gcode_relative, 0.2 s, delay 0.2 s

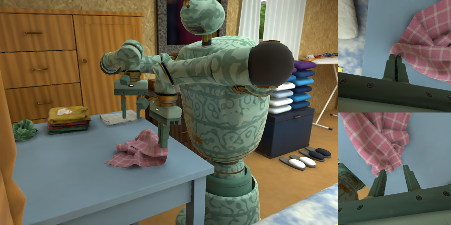R 453 -5 937, 6 2 -100, 93 -37 5, 37. L 428 178 892, 8 0 -100, 0 -100 0, 3. Base. Camera 757 789 1204, -48 -83 -30, -87 50 -1

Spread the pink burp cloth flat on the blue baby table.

T1 G91 G1 X21.6 Y21.6 Z-2.6 A0.0 B0.7 C-7.0 S37.5
T2 G91 G1 X0.0 Y0.0 Z0.0 A0.0 B0.0 C0.0 S4.9
